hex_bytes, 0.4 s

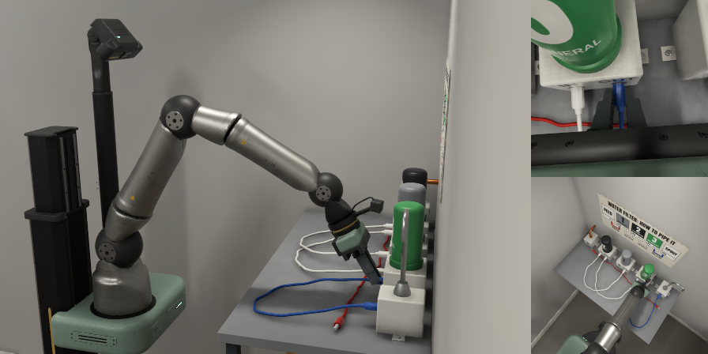R 240 543 1235, 49 86 -15, -29 0 -96, 14. Base. Camera 593, 0 25 97, 100 0 0

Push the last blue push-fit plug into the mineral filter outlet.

85A7FC837800800800FFF800800800
